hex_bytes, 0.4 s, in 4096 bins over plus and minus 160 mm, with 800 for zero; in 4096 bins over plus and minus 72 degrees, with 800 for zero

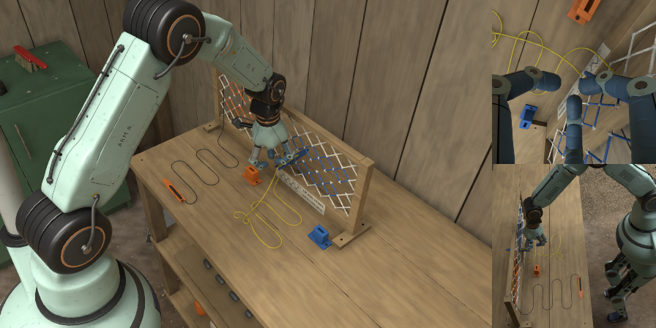R 60 801 882, 9 99 7, 80 -12 59, 19, tips 0 -24 135, 12 7 134, -12 8 135. Base. Camera 1742, -1 68 74, 100 1 0

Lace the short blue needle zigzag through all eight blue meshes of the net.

8017F67D4800800800D578007FC81382E81484D7D481384F800800800
